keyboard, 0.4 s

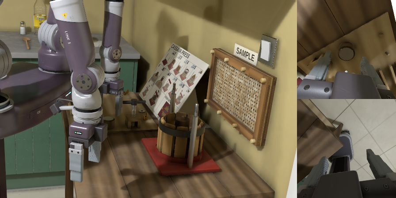R -118 481 865, 0 100 0, -26 0 -96, 94. L -112 543 1415, 1 100 1, -91 0 42, 72. Base. Camera 624, 2 33 94, 100 -7 0

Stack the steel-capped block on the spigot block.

L> f9
